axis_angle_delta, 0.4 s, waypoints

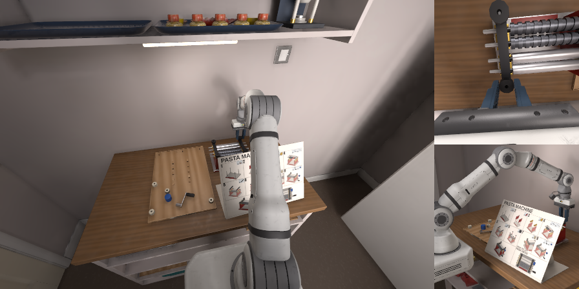R 716 -142 999, -1 0 -100, -2 100 0, 27. Base. Camera 6 134 1608, 73 -14 -67, -18 -98 0

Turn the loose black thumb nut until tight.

position: 0.0 0.1 0.1; rotation: 0.00 0.00 1.00 29.0; gripper: 4.2
base: 0.0 0.0 0.0
